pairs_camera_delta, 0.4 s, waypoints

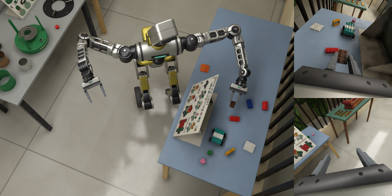R -303 -1 1783, 37 91 20, -90 40 -14, 82. L 584 27 1954, -29 93 22, -93 -33 19, 31. Base. Camera 1914, -4 -42 -91

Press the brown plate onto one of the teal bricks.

R: position x=+0 y=+0 z=+0 | L: position x=-69 y=+114 z=-63 rotation rx=-0.2 ry=+0.4 rz=+0.5 grip=-10 | base forward=+0 left=+0 turn_left=+0.0
